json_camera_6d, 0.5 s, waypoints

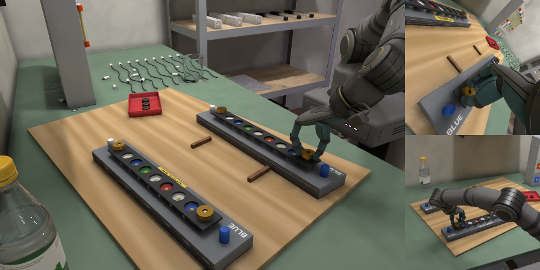R 217 35 641, 2 89 46, -74 -29 60, 21, tips 12 21 105, 18 55 105, 3 54 106. Base. Camera 411, -3 -88 -47
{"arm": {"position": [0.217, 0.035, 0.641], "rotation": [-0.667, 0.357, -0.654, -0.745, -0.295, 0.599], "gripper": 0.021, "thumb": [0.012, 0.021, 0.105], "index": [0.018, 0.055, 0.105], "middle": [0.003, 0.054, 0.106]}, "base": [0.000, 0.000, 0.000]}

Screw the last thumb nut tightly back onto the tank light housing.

{"arm": {"position": [0.218, 0.036, 0.642], "rotation": [-0.917, 0.211, -0.338, -0.397, -0.423, 0.814], "gripper": 0.006, "thumb": [0.014, 0.035, 0.101], "index": [0.017, 0.049, 0.103], "middle": [0.004, 0.049, 0.104]}, "base": [0.000, 0.000, 0.000]}
